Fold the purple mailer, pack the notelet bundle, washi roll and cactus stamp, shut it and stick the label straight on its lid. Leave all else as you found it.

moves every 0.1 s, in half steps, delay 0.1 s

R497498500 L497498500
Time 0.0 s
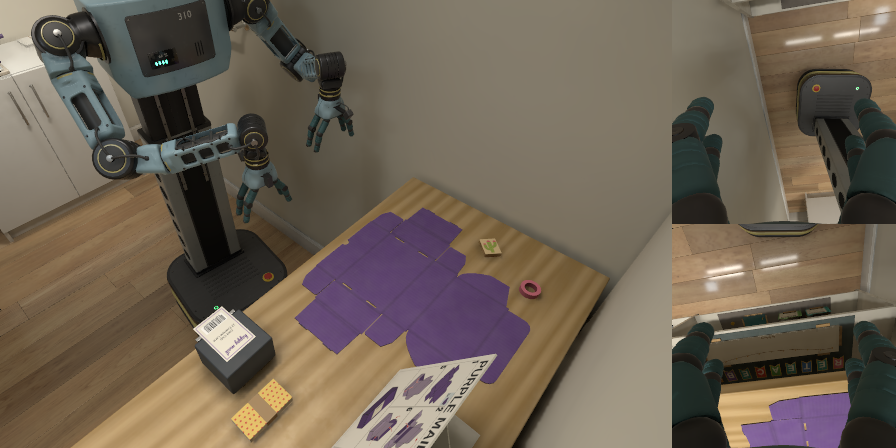C545 R452689462500600500578500563112t519434631i519566631m481566631r481434631e376643449 L495678523500600500422500437112t519566631i519434631m481434631r481566631e468650589

B503499501
B510496503
B520492506
R500502494 B530488509
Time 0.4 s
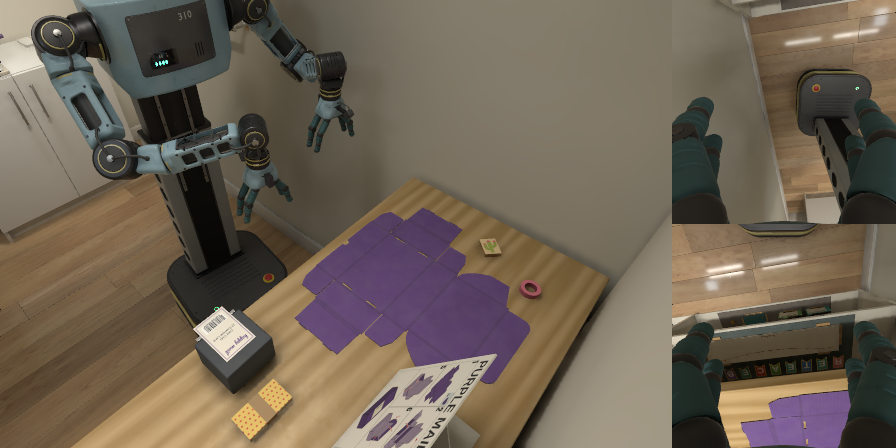C545 R453689460500600500578500563112t519434631i519566631m481566631r481434631e377643448 L496677522500600500422500437112t519566631i519434631m481434631r481566631e469650587

B538485511
B545483513
B551481515
B556479517
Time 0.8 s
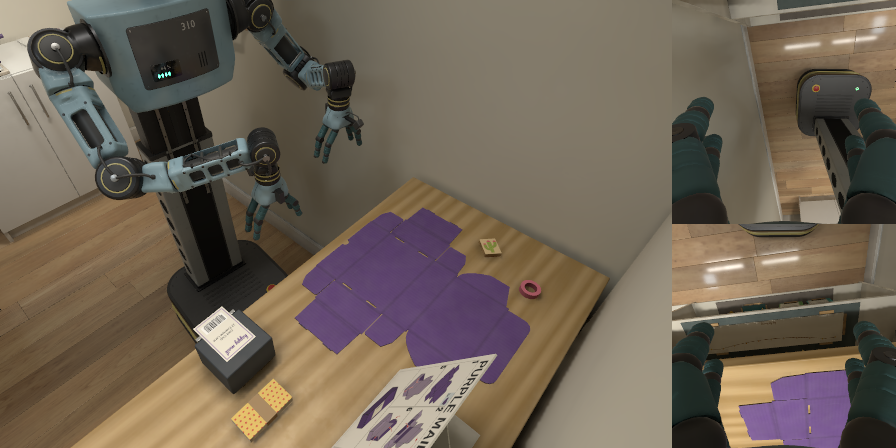C545 R461689444500600500575500566112t519434631i519566631m481566631r481434631e385643432 L502677507500600500425500434112t519566631i519434631m481434631r481566631e472650574

B558478517
B558478517
B556479517
B552480516
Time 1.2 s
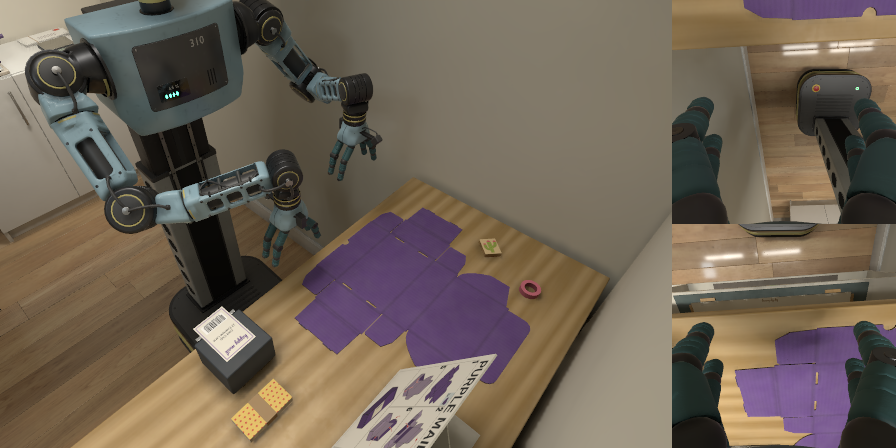C545 R474689423500600500572500570112t519434631i519566631m481566631r481434631e399643408 L512678489500600500428500431112t519566631i519434631m481434631r481566631e479650554

B546482514
B539484511
B532488509
B522491507
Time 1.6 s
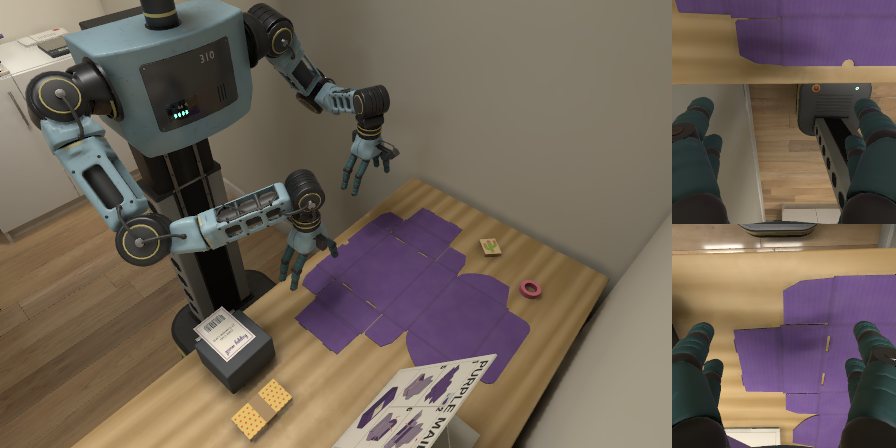C545 R485689408500600500569500572112t519434631i519566631m481566631r481434631e411643388 L520678475500600500431500428112t519566631i519434631m481434631r481566631e484649538

B512495504
hold
hold
hold
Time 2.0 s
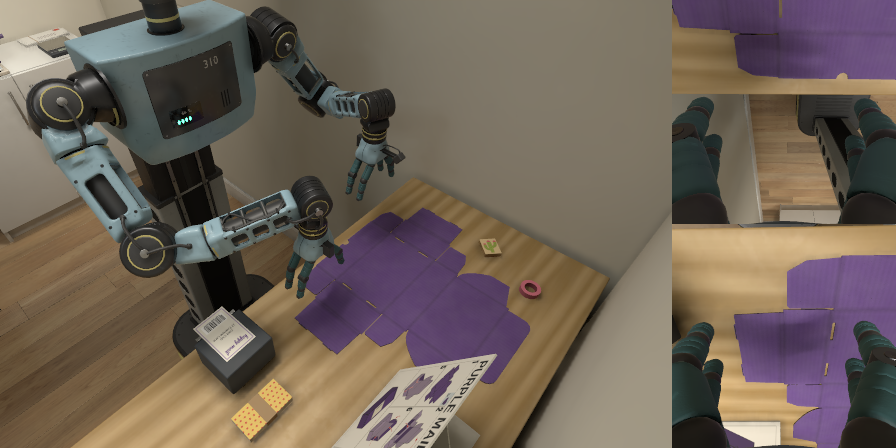C545 R487689405500600500568500573112t519434631i519566631m481566631r481434631e415644382 L522677471500600500432500427112t519566631i519434631m481434631r481566631e486649533

hold
hold
hold
hold
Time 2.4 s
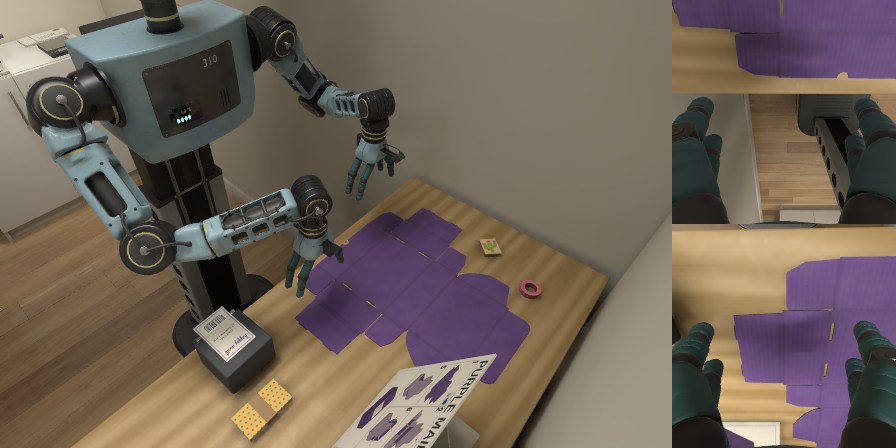C545 R488689405500600500568500573112t519434631i519566631m481566631r481434631e415643382 L522678472500600500432500427112t519566631i519434631m481434631r481566631e486650533

hold
hold
R497510500e502510501 L497510500e501510498
R498526499e502526501 L498526499e501526498
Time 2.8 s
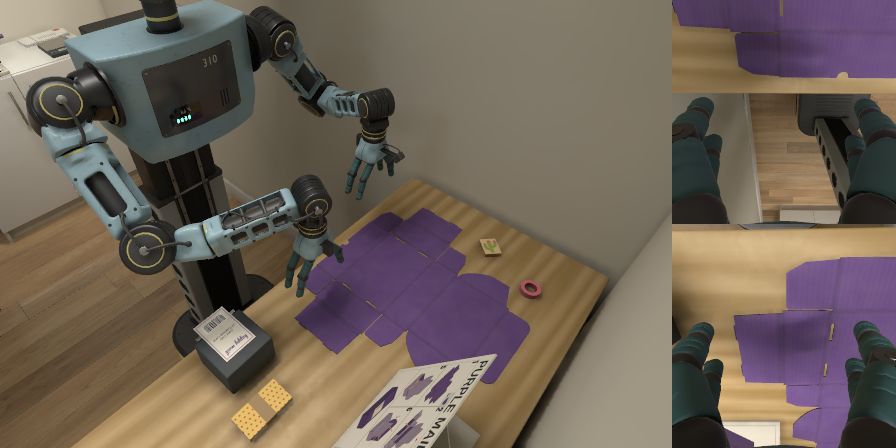C545 R487689405500600500568500573112t519434631i519566631m481566631r481434631e415643382 L522678472500600500432500427112t519566631i519434631m481434631r481566631e486650533

R498542499e500542500 L498542499e501542498
R498546499e501548498 L497546500e503550497
R497540500e501542498 L497538500e501544498
Re501526498 L497522500
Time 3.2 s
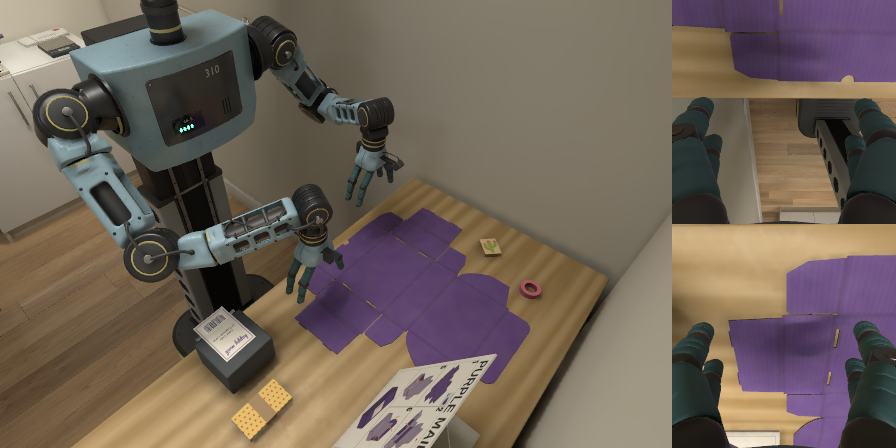C545 R488696405500600500568500573112t519434631i519566631m481566631r481434631e415649382 L522684472500600500432500427112t519566631i519434631m481434631r481566631e486655533

hold
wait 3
L497500500
hold
hold
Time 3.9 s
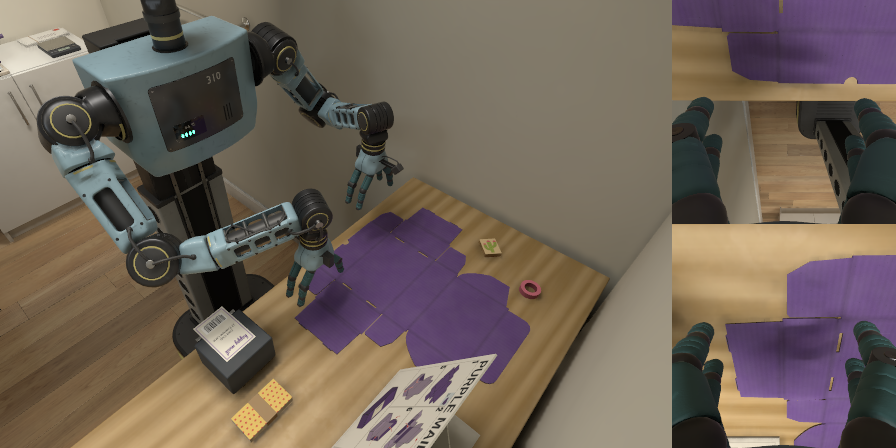C545 R487698405500600500568500573112t519434631i519566631m481566631r481434631e415652382 L522686472500600500432500427112t519566631i519434631m481434631r481566631e486658533

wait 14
R498500496501500498500t500501500i500499500m500499500r500501500 Lt500499500i500501500m500501500r500499500
R498500475509500492500t500512500i500488500m500488500r500512500 Lt500488500i500512500m500512500r500488500
R498500446517500483500
R501500412529500472500t500511499i500489499m500489499r500511499 Lt500489500i500511500m500511500r500489500
R500502388537500466500t500511499i500490499m500490499r500510499 Lt500489500i500511500m500511500r500489500
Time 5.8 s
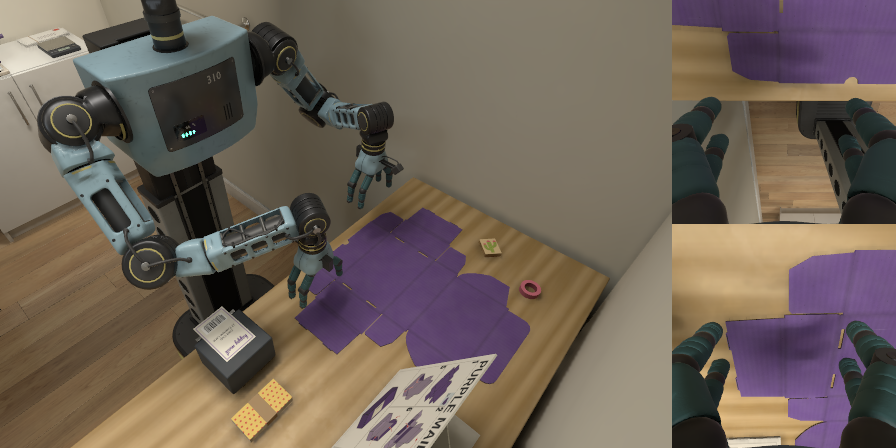C545 R488698402503600504568495573097t519444632i519557632m481557632r481443632e412652380 L522686472500600500432500427098t519557631i519442632m481442632r481558632e486658533

R499502387537500466500t500512496i500489498m500489498r500511498 Lt500489497i500511499m500511499r500489499
R500500401531502469500t500513489i500488492m500488492r500512492 Lt500489493i500511495m500511495r500489495
R500498435519502477500t500517482i500486486m500486486r500514486 Lt500485485i500511488m500511488r500488488
R500498466t500514485i500484483m500484483r500516483 Lt500485483i500516482m500516482r500484482
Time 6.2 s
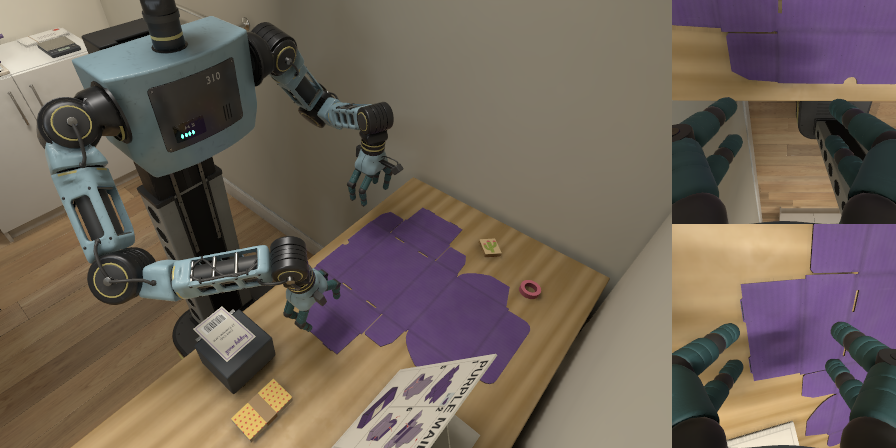C545 R488698385520595523565469569070t519459627i519544629m481544629r481456629e401653373 L522686471500600500432500427072t519543628i519455630m481455630r481545630e486658533

Rt500510489i500487486m500487486r500513486 Lt500488487i500514485m500514485r500486485
R497500497501500498500t500504496i500490490m500490490r500510490 Lt500493492i500511489m500511489r500490489
Rt500503497i500496496m500496496r500504496 Lt500498497i500504495m500504495r500496495
Rt500501499i500498498m500498498r500502498 Lt500499498i500502497m500502497r500498497
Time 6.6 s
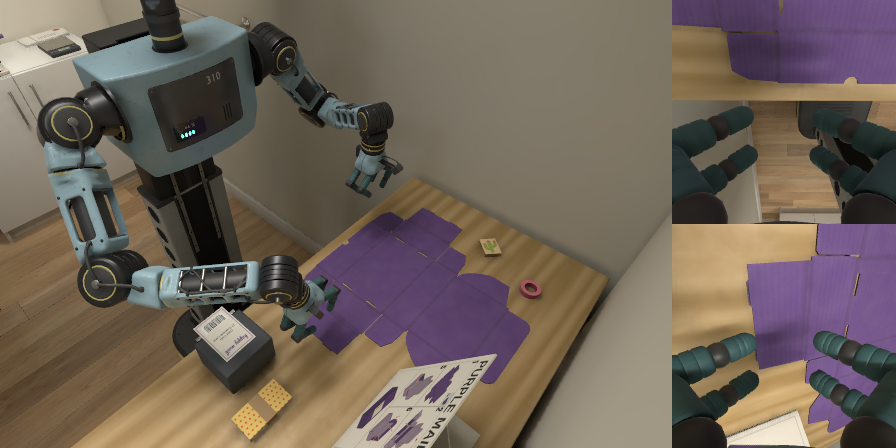C545 R489698381526593527564462568038t519474611i519528612m481528612r481472612e398653372 L522686472500600500432500427039t519527611i519472613m481472613r481528613e486658533

Rt500503499i500497499m500497499r500503499 Li500501500m500501500r500499500
Rt500501500i500499500m500499500r500501500 Lt500497498i500504498m500504498r500496498
Rt500499500i500500499m500500499r500500499 Lt500499500i500501499m500501499r500499499
R496498502t500499500 L496498502t500498499i500503498m500503498r500497498
Lt500501500i500500499m500500499r500500499
Lt500501501
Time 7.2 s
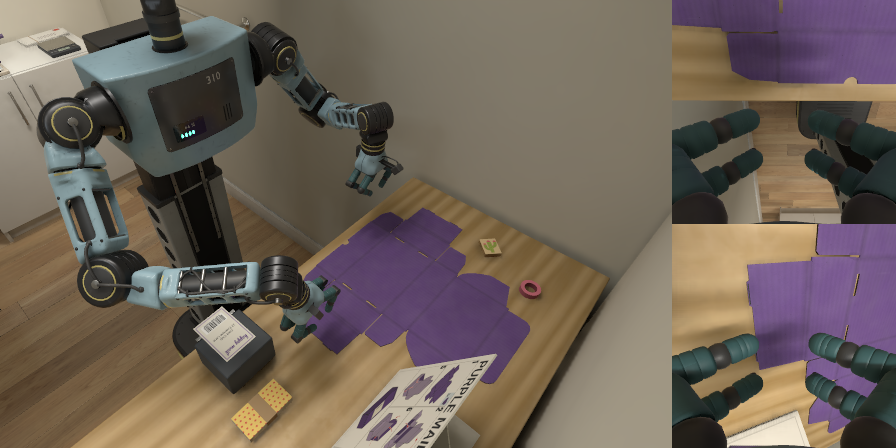C545 R489698381526593527563462567034t519475610i519525610m481525610r481475610e398653372 L522686472500600500432500427032t519524609i519475610m481475610r481524610e486658533

Li500499500m500499500r500501500
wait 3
L497500497500504500500
L498502493499512502500
L499506483497526503500
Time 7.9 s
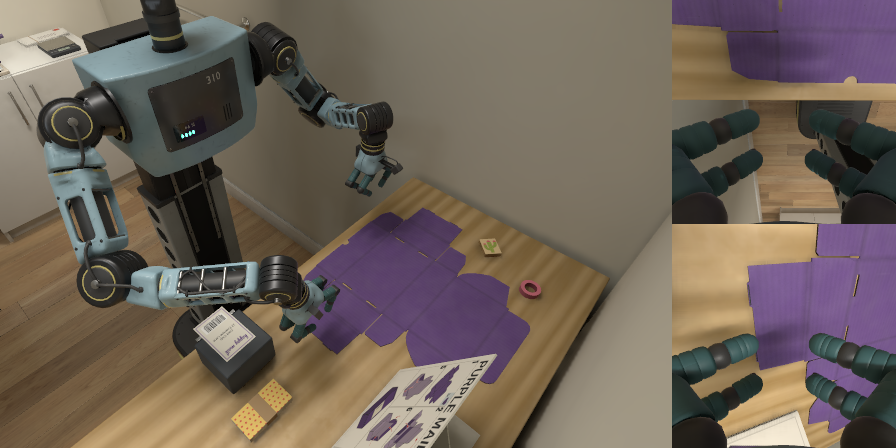C545 R488698381526593527564462567034t519475610i519525609m481525609r481475609e398653372 L522686472500600500431500427033t519525610i519475609m481475609r481525609e486658533

L501510474495542506500
L501514464494560508500
L502516457492576509500
L503520453490590512500
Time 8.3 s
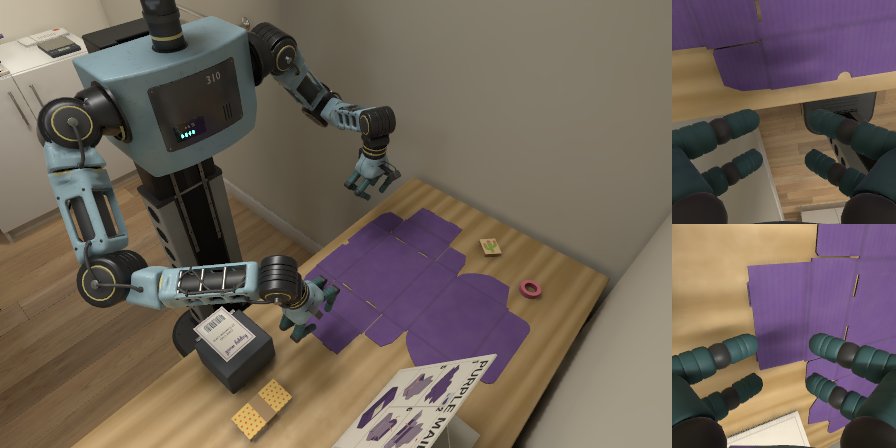C545 R488698381526593527564462567034t519475610i519525609m481525609r481475609e398653372 L522688468497600499418497443033t519525610i519475609m481475609r481525609e489657532

L506524450487602512500
L508526450484612513500
L513528451481620513500e556474474
L518528457478624513500e560466475
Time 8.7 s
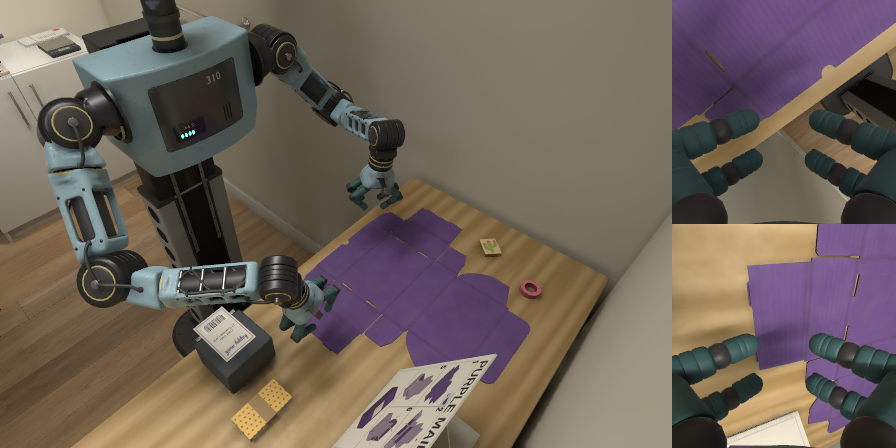C545 R489698381526593527564462567034t519475610i519525609m481525609r481475609e398653372 L523692460488599497401488493033t519525610i519475609m481475609r481525609e497655528

L525528464476628513500e561460478
L533528473473628511500e559454479
L545526483469626508500e557450482
L556524495468620507500e554446485
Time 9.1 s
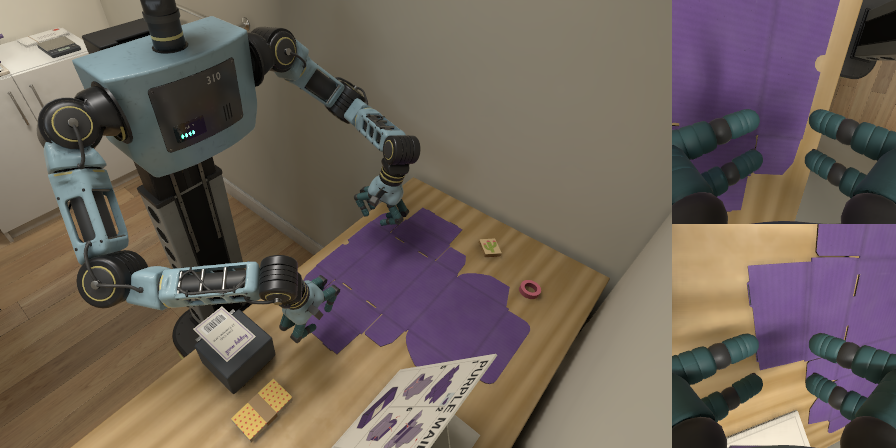C545 R489698381526593527564462567034t519475610i519525609m481525609r481475609e398653372 L527697453479598498422484560033t519525610i519475609m481475609r481525609e507649524

L569518505466614506500e550444487
L578514516465608502500e547442490
L586508525464602499500e542440494
L592502533464594493500e537442497
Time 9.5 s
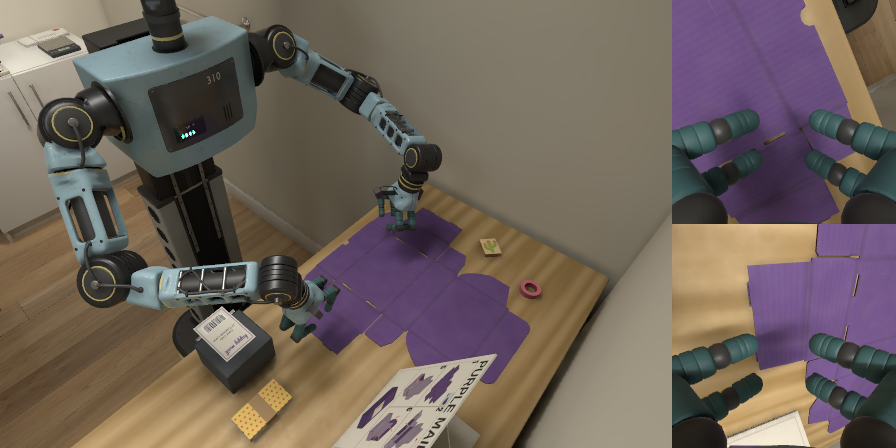C545 R489698381526593527564462567034t519475610i519525609m481525609r481475609e398653372 L537700453472596497476497597033t519525610i519475609m481475609r481525609e515640522

L599496541465584489500e531444500
L599492547468576486500e526446503
L598486551470568483500e522450505
L592482552474560481500e516456506
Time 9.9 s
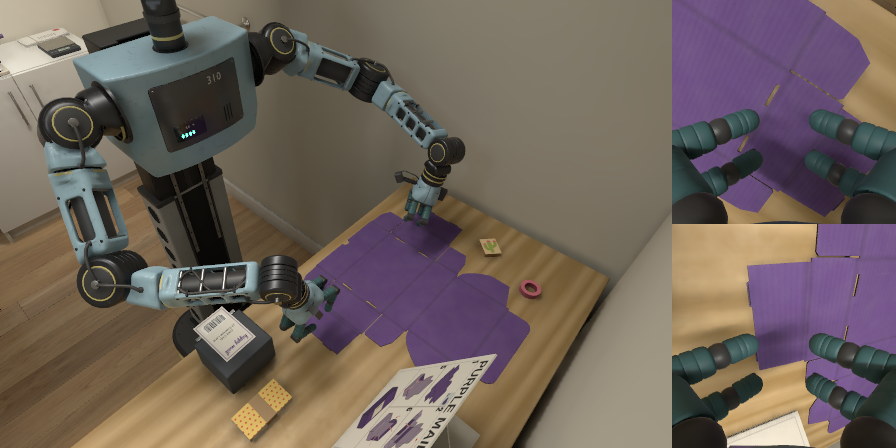C545 R489698381526593527564462567034t519475610i519525609m481525609r481475609e398653372 L552701459473596492526516595033t519525610i519475609m481475609r481525609e521631522

L585480551477550481500e515460504
L574480546480542480500e510466506
L562482542484534481500e508472506
L547484534489526485500
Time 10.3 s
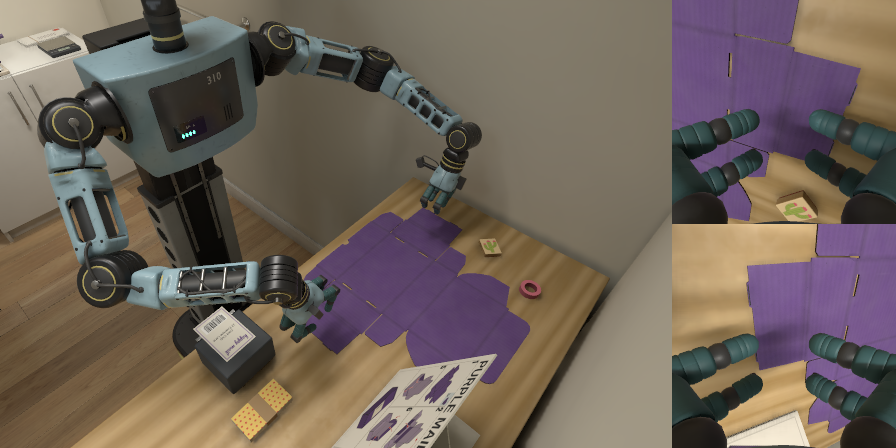C545 R489698381526593527564462567034t519475610i519525609m481525609r481475609e398653372 L567698467478597485555524580033t519525610i519475609m481475609r481525609e523624523

L533488526492518488500
hold
L506496508
hold
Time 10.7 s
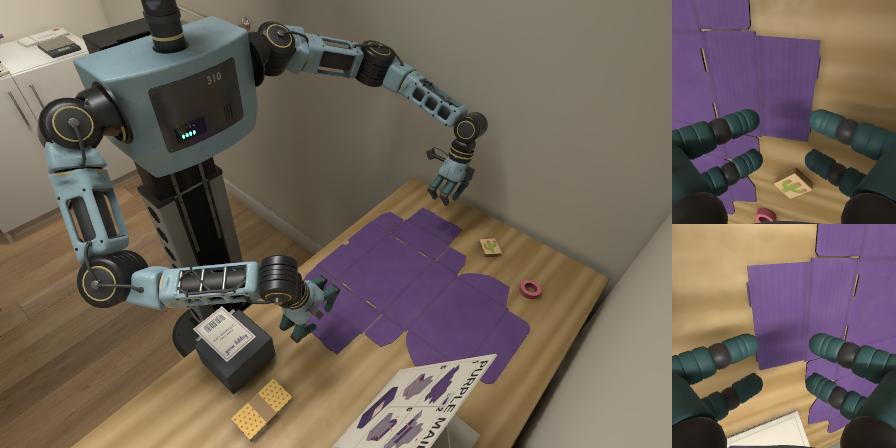C545 R489698381526593527564462567034t519475610i519525609m481525609r481475609e398653372 L574696471483597482566525571033t519525610i519475609m481475609r481525609e523621524

hold
hold
R497520503 L496520499499502502500
R497542503 L496544499497502503500
R499564504 L494570498496502505500
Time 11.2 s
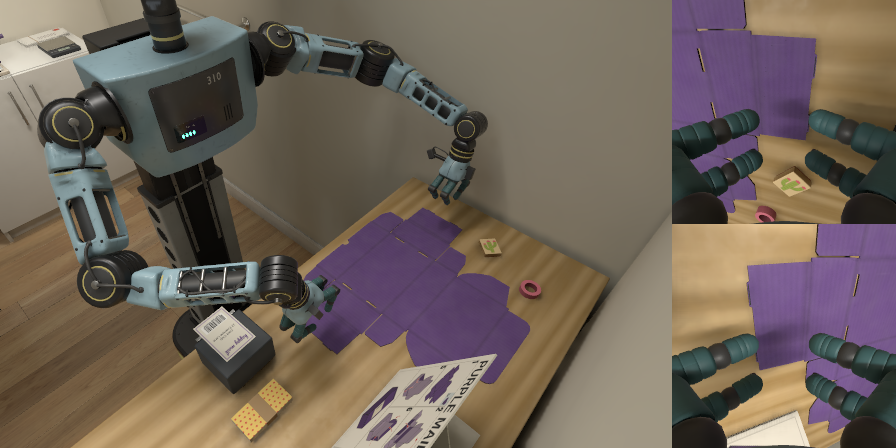C545 R489698381526593527564462567034t519475610i519525609m481525609r481475609e398653372 L574697472483597482566525571033t519525610i519475609m481475609r481525609e523622524

R500572503 L496580499493500505500
R500568503 L494574498
R499556502 L496562499
R499542502 L496546499
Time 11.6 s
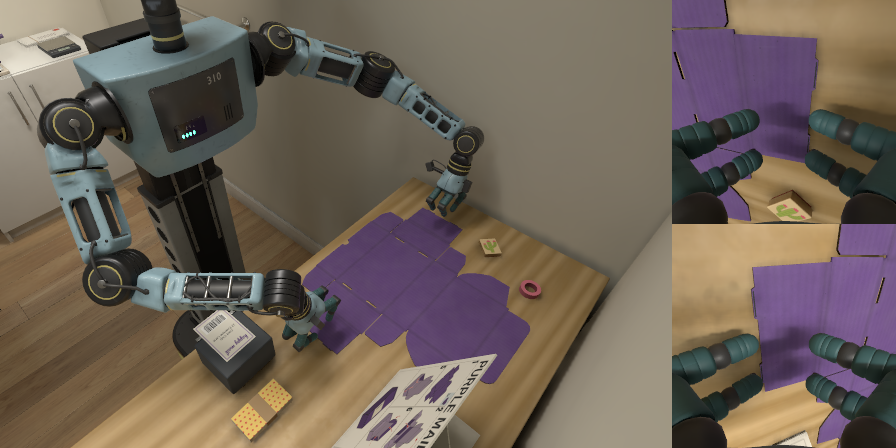C545 R489709382525593528564462567034t519475610i519525609m481525609r481475609e398655375 L574709471480596479566529569033t519525610i519475609m481475609r481525609e523628519

R497532500 L496536499
R497522500 L496524499
R497514500 L497514500
L497506500
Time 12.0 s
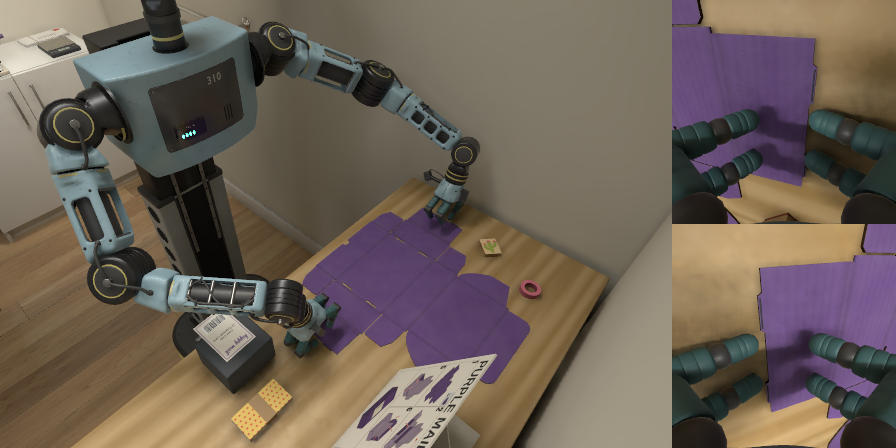C545 R489715382526593528564462567034t519475609i519525609m481525609r481475609e399656376 L574716471480596479566529569033t519525610i519475609m481475609r481525609e523631515

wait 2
Rt500498502r500498502
Lt500502501r500501501
hold
R502504504t500497502 L494502498
R505504510r500497502 L491502492
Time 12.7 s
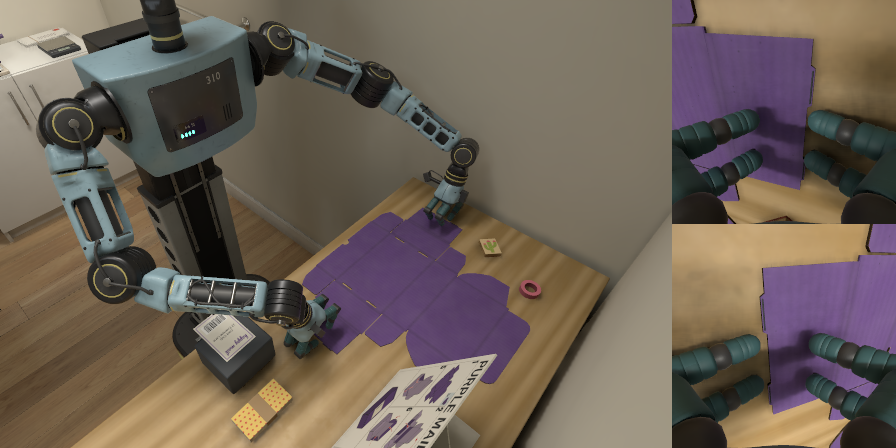C545 R489716382526593527564463568033t519476609i519525609m481525609r481476608e399656376 L574716471480596479566529569033t519524609i519475609m481475609r481524609e523631514

R511502515t500497503r500497503 L488502490t500502501
R514502517 L485500487r500501501
R506504518t500497503 L480500493
R490504521 L472500502
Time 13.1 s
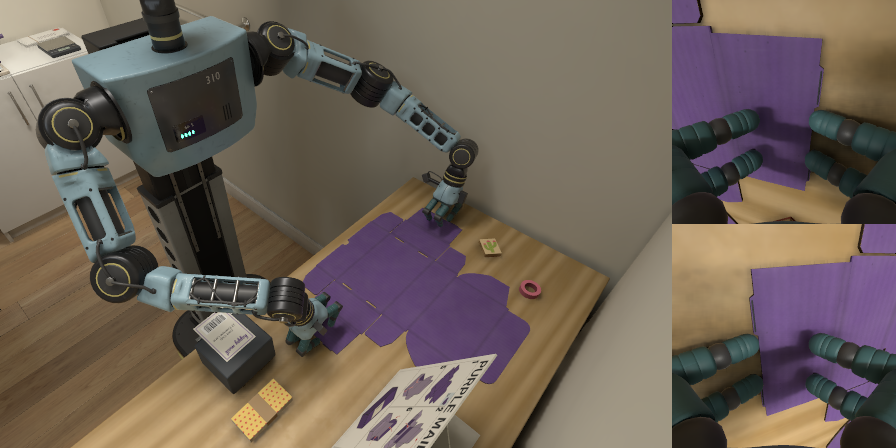C545 R490715383525593527564463568034t519475609i519525609m481525609r481475609e401656377 L573716470481596479566528570033t519525609i519475609m481475609r481525609e522631515

R471504528r500498502 L459502515t500502501r500501501
R455506538 L445502525
R443506543t500499501r500499501 L435502531t500501501e487474565
R439506545t500501500i500497499m500497499r500502500 L429502534
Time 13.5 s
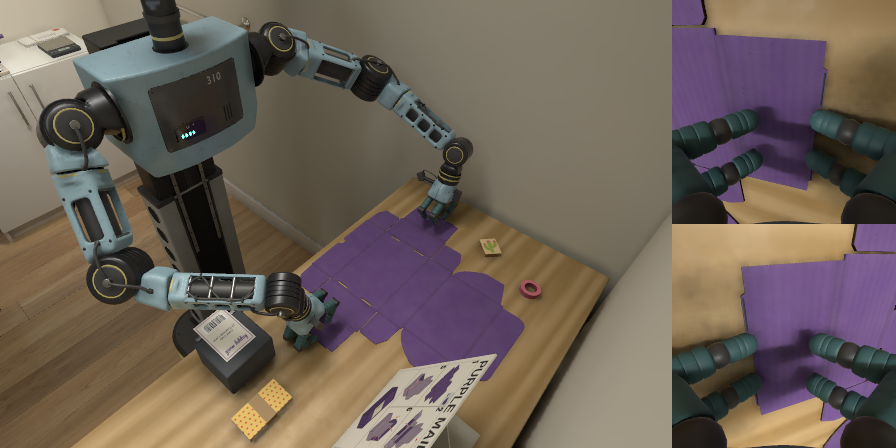C545 R487715386525593527564463568035t519474610i519525609m481525609r481474610e397657377 L568716472481596479566528570034t519526610i519475609m481475609r481526610e521630522

R441506542t500504499i500495498m500495498r500506498 L430502533496500507500
R448506537503498500500t500504498i500494497m500494497r500506497 L437502528488500514500r500499500
R463506532i500496498m500496498 L450502518486500517500
R482504524i500498500m500498500r500503499 L466502506i500501500m500501500
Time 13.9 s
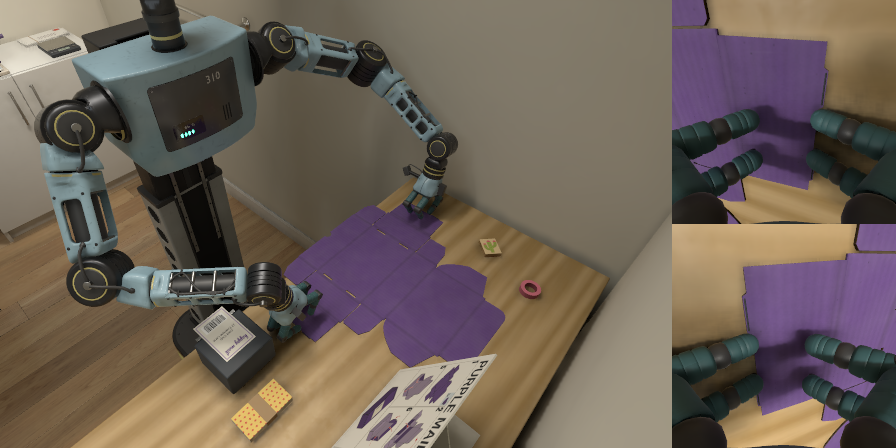C545 R478715391526593527564463568030t519475609i519521608m481521608r481476609e387659377 L559716478480595478566530569035t519526611i519475609m481475609r481526611e519625532

R497500519 L477500496492500509500t500497499i500504499m500504499r500496499
R502494513504500498500t500501500i500501501m500501501r500502500 L484496491494500508500t500495498i500507497m500507497r500493497
R502486513508500494500i500501501m500501501 L485486490491500508500r500492496
R504474514513500488500r500502500 L483476489487500512500i500503498m500503498r500493497
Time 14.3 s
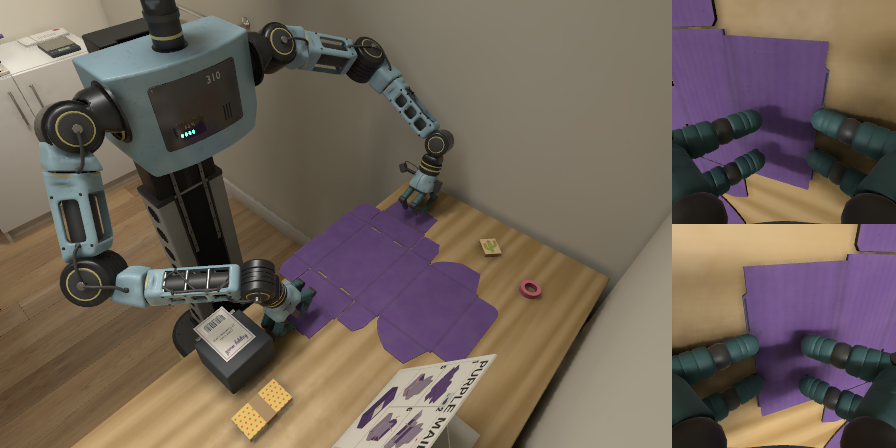C545 R475715393525593527563463568028t519475609i519519608m481519608r481475609e385659377 L556715480475593474564536568032t519527611i519478608m481478608r481527611e518624534

R507466514513500488500i500501501m500501501 L483466486487500512500t500496498i500499500m500499500r500494498
R510458516 L480460483491500508500t500497498i500498501m500498501r500496498
R515460523500500500500r500503498 L477462478500502500500t500497499i500497502m500497502
R521462528488500511500i500501500m500501500 L471466473512502489500t500498499r500497499
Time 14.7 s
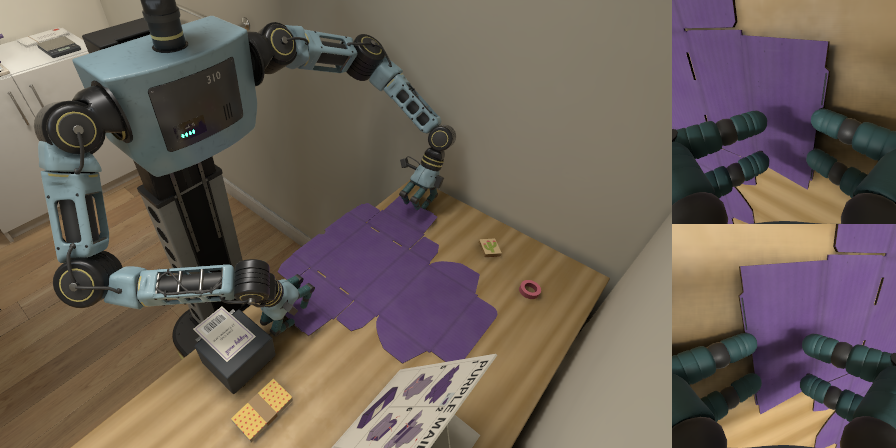C545 R475711394530590531562457566031t519474611i519520608m481520608r481474611e382659376 L556710480471590469562543566030t519527611i519480607m481480607r481526611e518622536

R529466534478498520500 L466470466522500480500i500498501m500498501r500498499
R533472541470498530500t500502499 L460474461532500472500i500498501m500498501
R538480545463500534500 L456482455536500467500t500499500r500499500
R541488548459500539500 L453490453540500465500i500498500m500498500
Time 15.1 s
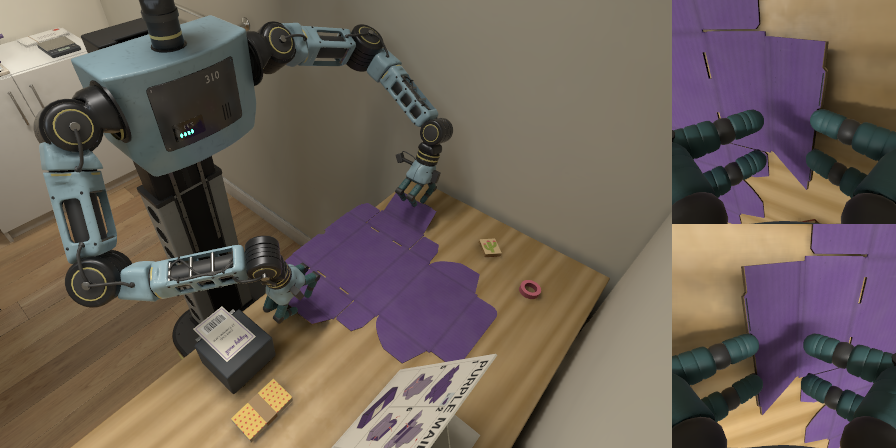C545 R478704396520596522565470570030t519475609i519521609m481521609r481475609e391657376 L553704477481596480566528570031t519526610i519478609m481478609r481525610e517617539

R539496546461500537500t500499501i500503501m500503501r500500501 L456498455537500466500t500499500i500498500m500498500r500499500
R535502542466500531500 L463506461531500469500
R525506532475500523500t500499502r500499502 L474510472522500477500
L483510483
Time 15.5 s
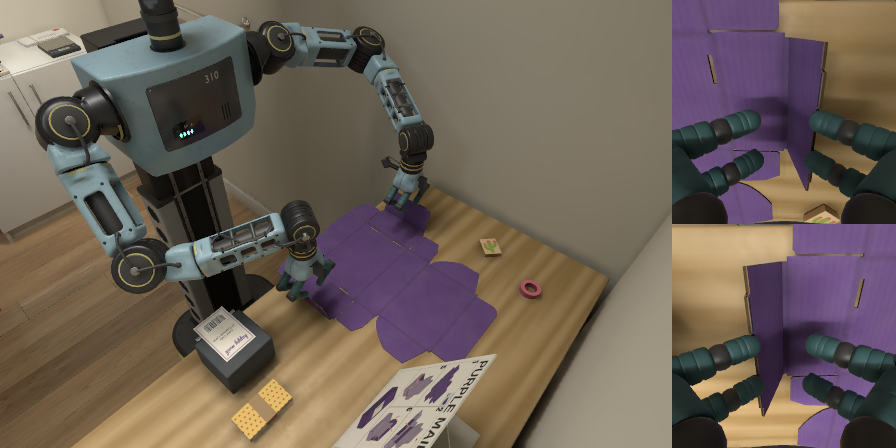C545 R483701402500600500568500573030t519476608i519523609m481523609r481477607e411654381 L547701471501600501569499573032t519524609i519476609m481476609r481524608e519619536

hold
hold
L495508496500500500500
L497508497
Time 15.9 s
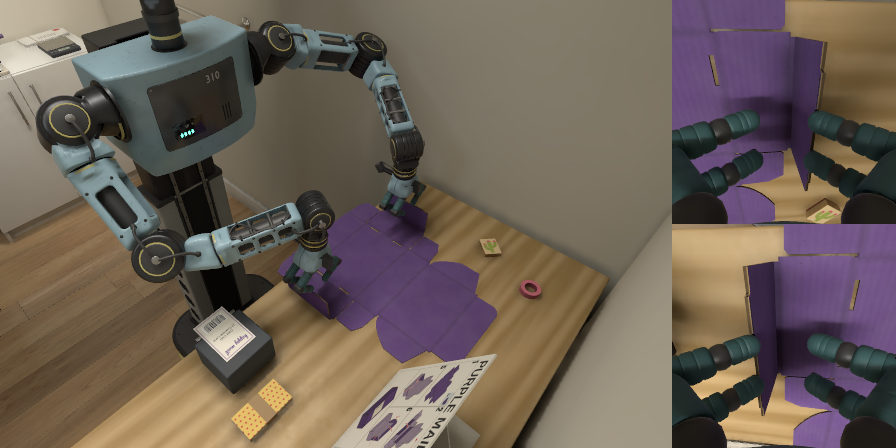C545 R485701404493600493568509573031t519476608i519524609m481524609r481476608e416652385 L545701469507600507568490573032t519524608i519476609m481476609r481524608e520620533

hold
hold
R493508496505500494500 L503506505491500508500
R488506490513500488500 L511502515484500516500
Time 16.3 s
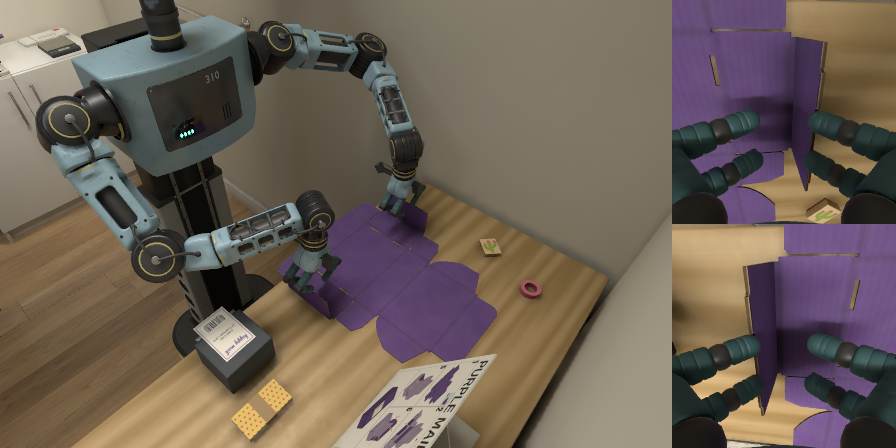C545 R485701404494600493568509573032t519476608i519524609m481524609r481476608e416652385 L545701469507599507568490573032t519524608i519476609m481476609r481524608e520621533

R478500479520500483500 L522496526476500522500
R474494472524500478500t500499502i500501500m500501500r500499502 L524486531474500525500t500501502i500500501m500500501r500501502
R477484462525500477500t500495508i500505507m500505507r500495508 L490474518484500513500t500504504i500497503m500497503r500504504
R490472453525500477500t500487517i500514517m500514517r500487517 L448464500500500497500t500508507i500491508m500491508r500509508
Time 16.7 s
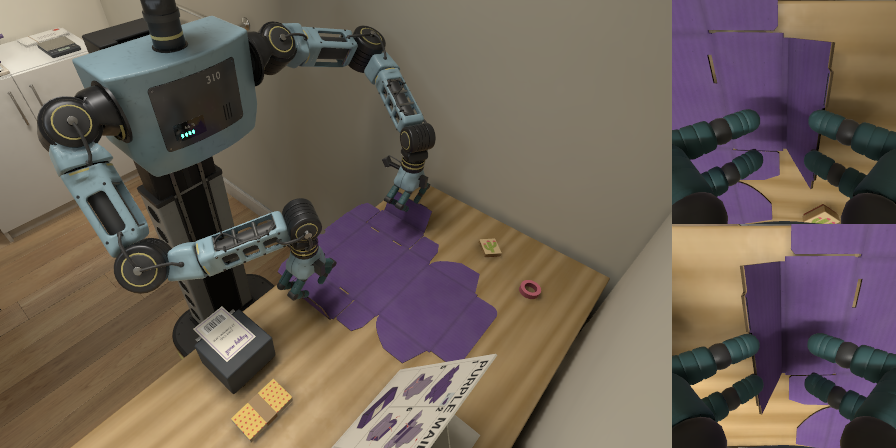C545 R483701401502600503568496573033t519475610i519525610m481525610r481475609e409654381 L548701472495600496568506573033t519525610i519476609m481476609r481524609e518617537

R518462432524500478500t500482519i500519520m500519520r500481520 L401470484509500489500t500509508i500488510m500488510r500512510
R549462413524500478500t500487513i500513514m500513514r500487514 L374486475511500491500t500509507i500489508m500489508r500511508
R574474403525502474500i500509507m500509507r500490508 L367510472507500495500t500506504
R584488403531506466500t500496502 L368528470
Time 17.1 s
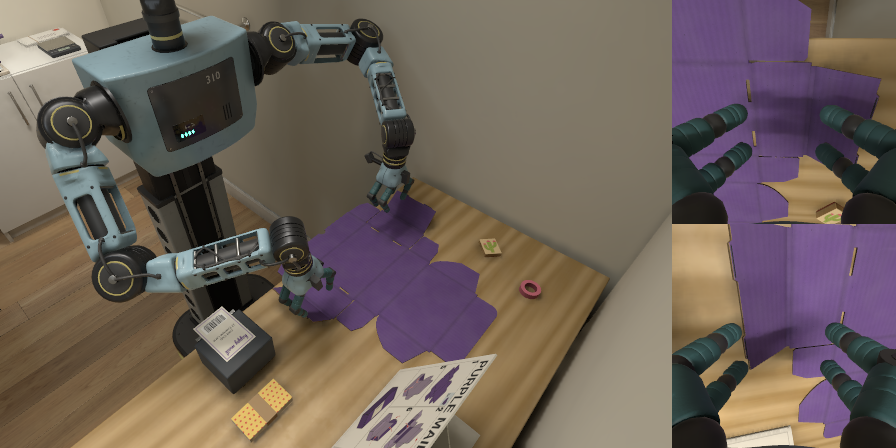C545 R487695391515597517566478571069t519457630i519542629m481542629r481458629e403654375 L534696470500600499568500573056t519536619i519464619m481464619r481536619e517614540

R586500407539512457500i500503501m500503501r500497501 L374542470
R584506409545520449500 L382546469e506548468
R581512414546528445500 L400548470e507548464
R580516421543540442500 L417546472e504548464
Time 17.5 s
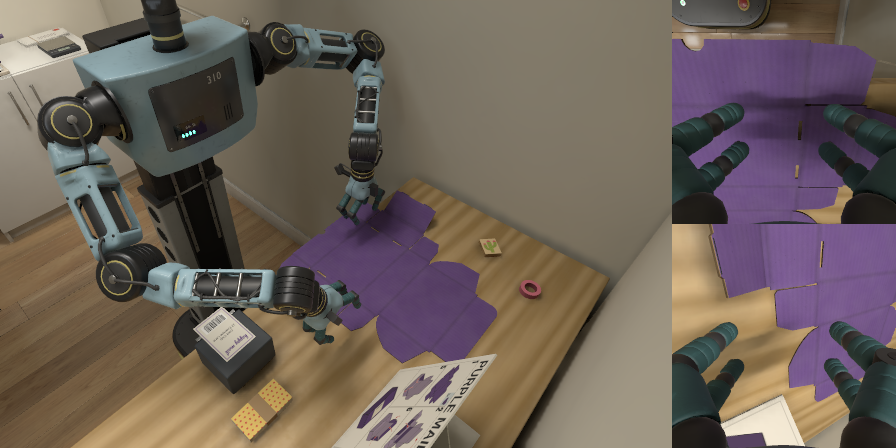C545 R501695376537586536562449559075t519454631i519545631m481546631r481454631e406651374 L514703465501600500568499573059t519537620i519462620m481462620r481538620e517620537

R582520433537564437500 L438542477
R586522444531588432500 L456534481
R577524458524598437500 L474522491
R563524469517592446500 L485510496
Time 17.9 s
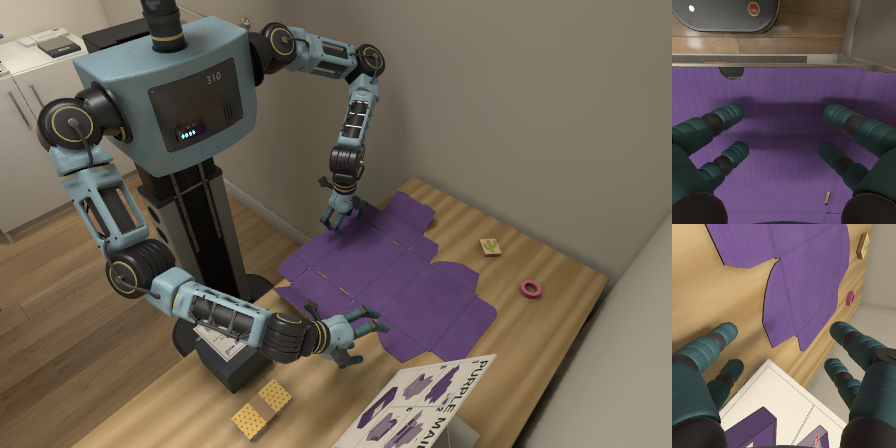C545 R517697366574559532553419525075t519454631i519546631m481546631r481454631e407654379 L505710462500600500569500573059t519537620i519462620m481462620r481538620e518627532

R538526483510566464500
R519526493
R504520498
hold
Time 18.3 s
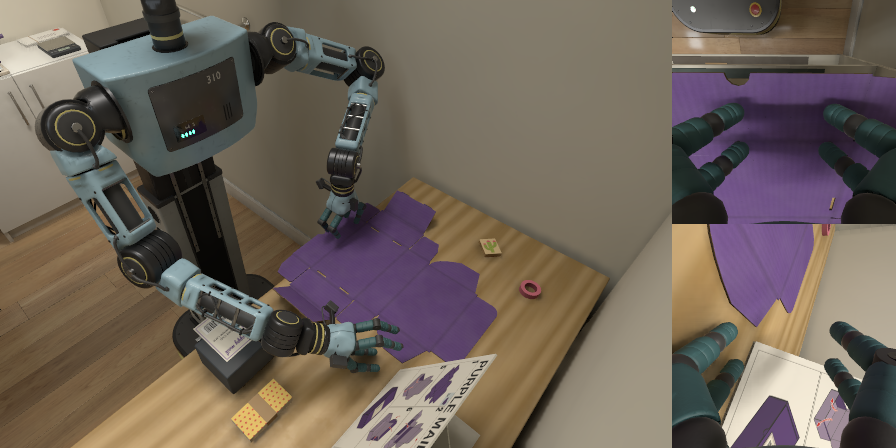C545 R524701362591541507541409503075t519454631i519546631m481546631r481454631e406661390 L504711461500600500569500573059t519537620i519462620m481462620r481538620e518629531

hold
hold
hold
R499500502 L497508500
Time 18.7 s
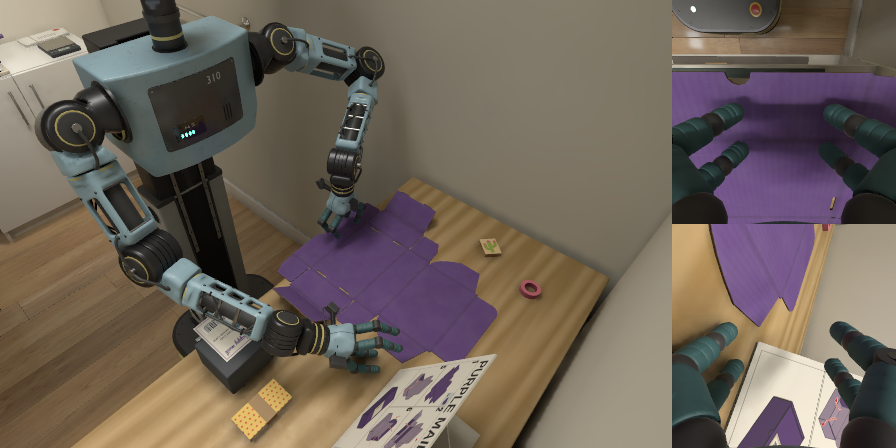C545 R524702362591541505541409502075t519454631i519546631m481546631r481454631e406661391 L504711461500600500569500573059t519537620i519462620m481462620r481538620e518629531

L500516500
L497524500
L499526502
L497522500497500497500
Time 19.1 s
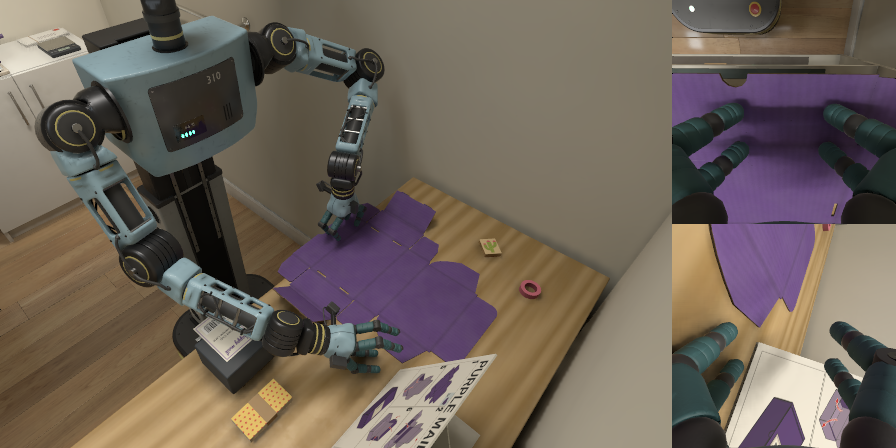C545 R524702362591541505541409502075t519454631i519546631m481546631r481454631e406661391 L504713461500600500569500573059t519537620i519462620m481462620r481538620e517630531

L497514500494500492500
L499510502487500484500
R499500502 L497512503481500479500
R506500508 L497512503480500478500r500499500
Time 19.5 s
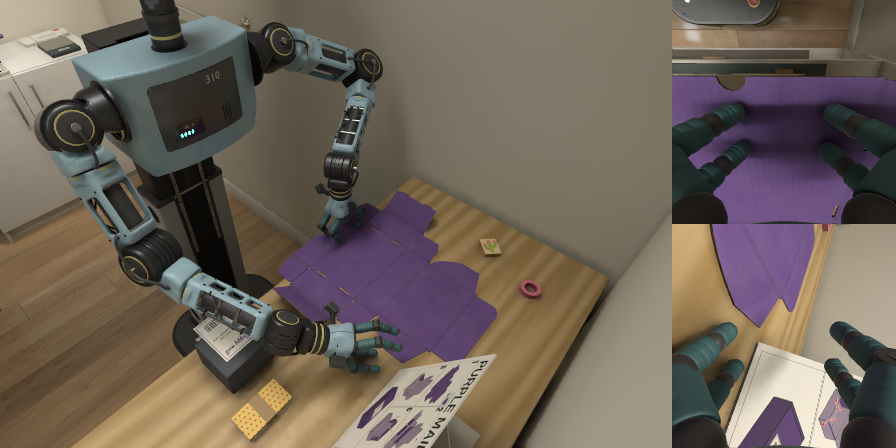C545 R524702362591541505541409502075t519454631i519546631m481546631r481454631e406661391 L504715461505600496569500573059t519538620i519462619m481462620r481539620e517630531

R514500517 L499512502480500478500
R530498533 Lt500501501
R542498546
R551498554 L500510500497500497500i500499502
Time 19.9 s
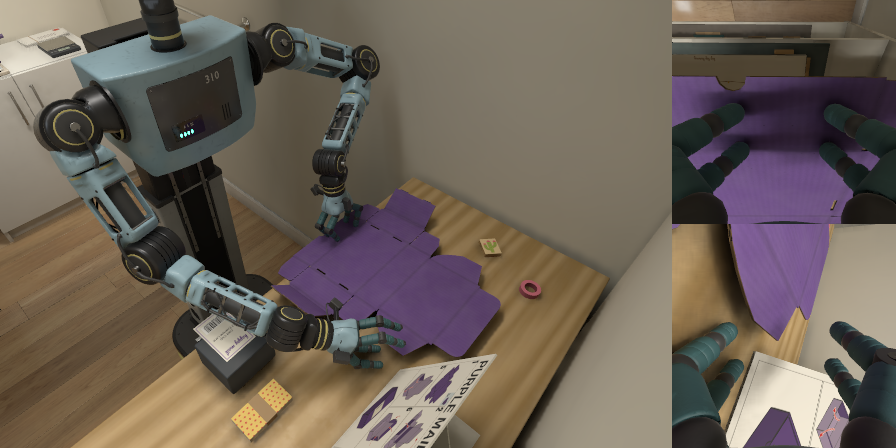C545 R526702365591541505541409502075t519454631i519546631m481546631r481454631e408661392 L504715461516598486568500573059t519538619i519462619m481462620r481539620e515629535

R555498556 Lm500499501r500498501
R550498552 L503508500503500503500
R539496543 L501504498505500504500t500501502
R524496528 L504492495502500501500
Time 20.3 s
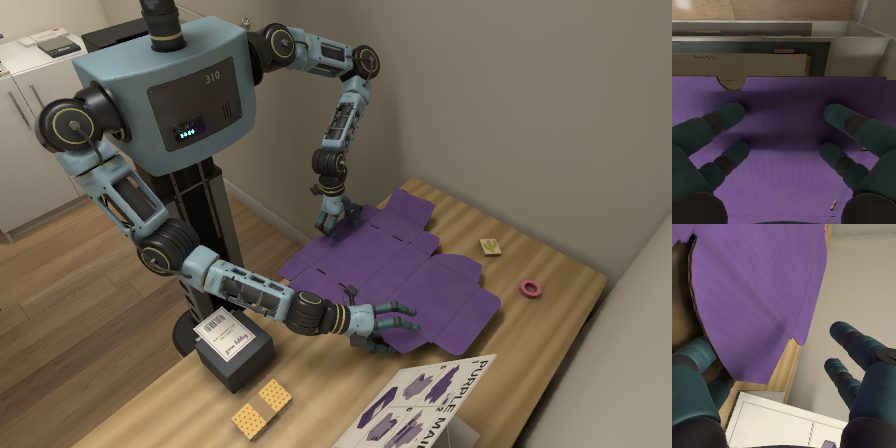C545 R535702374591541505541409502076t519454631i519546631m481546631r481454631e415659396 L504715461515598486569500573059t519538620i519462620m481462620r481539620e515629535

R511496515 L509478489494500495500
L523468472480500478500r500499500
L535464456466500463500r500501500
L541472443456500453500t500499499i500500499
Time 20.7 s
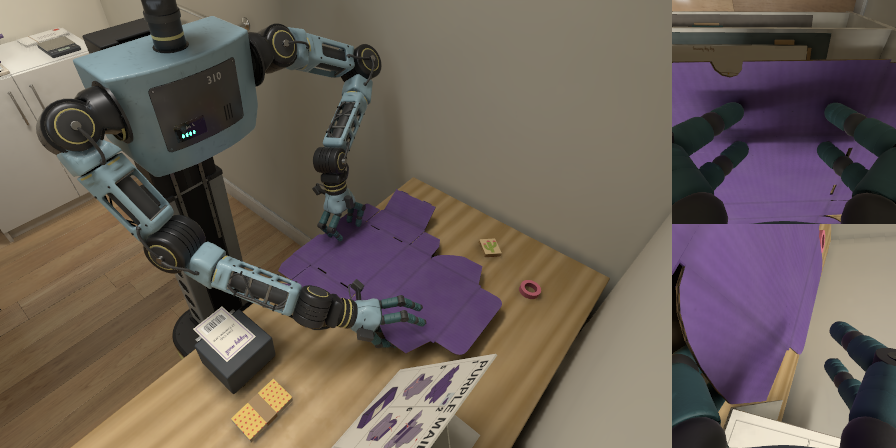C545 R538702376591541505541409502076t519454631i519546631m481546631r481454631e417658397 L506712459520596481568500573061t519539621i519461621m481461620r481537621e515628536

Rt500501500 L543486437453500450500i500501499
L535504446456502455500m500501500
R499498502 L525518461466502463500
R500488506496496502500 L512522479478502476500
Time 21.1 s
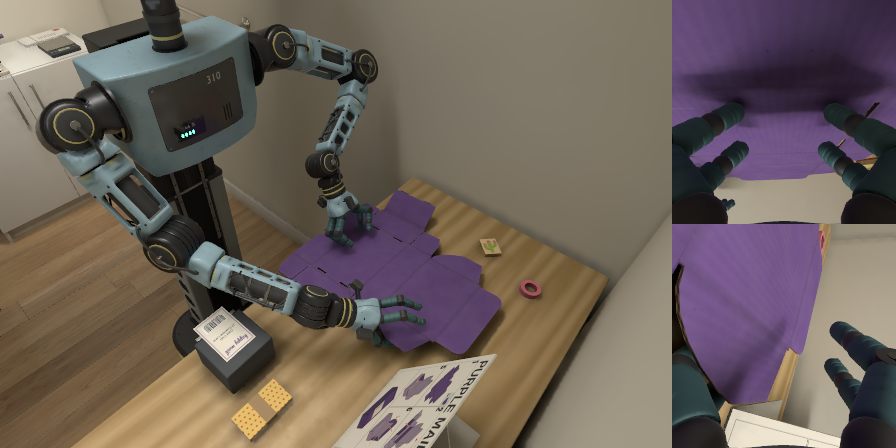C545 R537701376591541505541409502075t519454631i519546631m481546631r481454631e417658397 L514710449543581460568500573059t519538621i519462620m481462620r481538621e514631536

R500476513490490502500 L502520491
R497460519481478505500 L500516497494500495500
R494446526474468507500 L501516498i500498501
R486436535464456506500
